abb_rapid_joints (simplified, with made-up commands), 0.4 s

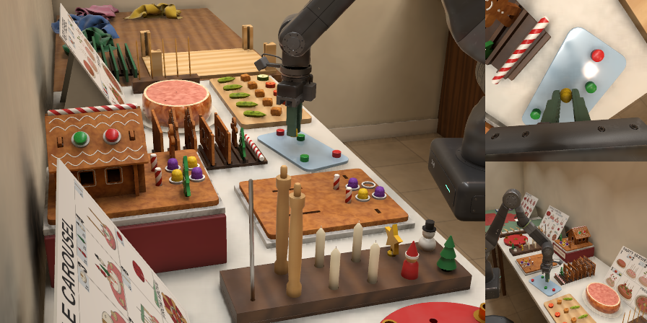R joints 7 40 99 0 41 16, 487 -120 51, 0 0 -100, -40 -92 0, 18. Torso joints 435. Base. Camera 562 1266 580, 3 -91 -40, -100 -3 0
MoveAbsJ [7.1,39.6,98.9,-0.1,41.3,16.3], v10, fine, tool0;
g_MoveTo 17.9;
Set_torso [434.6];
Set_base [0.0,0.0,0.0];

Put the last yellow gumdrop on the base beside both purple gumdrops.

MoveAbsJ [-4.9,32.0,109.6,0.3,38.2,13.5], v300, fine, tool0;
g_MoveTo 15.3;
Set_base [-0.2,-0.2,0.0];
